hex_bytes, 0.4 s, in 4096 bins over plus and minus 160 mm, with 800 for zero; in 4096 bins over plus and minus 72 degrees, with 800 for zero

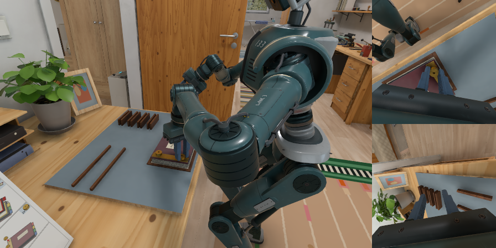R -19 357 936, -70 71 9, 70 70 -8, 40. L -2 425 562, 0 100 0, -83 0 -56, 20. Base. Camera 1255, 1 48 88, 100 -3 0

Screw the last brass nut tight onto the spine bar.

800800800800800800A2A8008008007FF8008F4B74800800800
